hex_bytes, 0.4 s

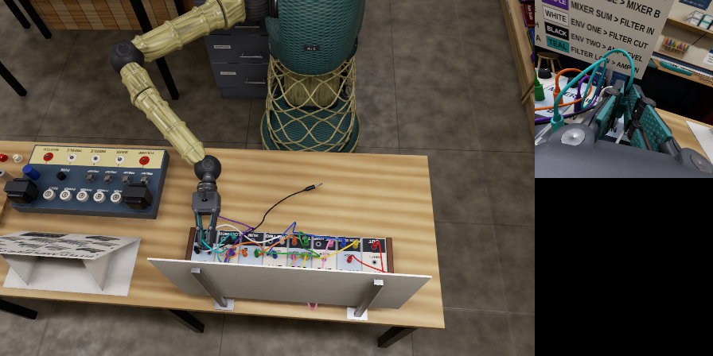R -273 1204 426, 0 16 -99, -100 1 0, 12. Base. Camera 2160, -6 88 46, 100 7 0

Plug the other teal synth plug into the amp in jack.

7E67F271E800800800FF5800800800
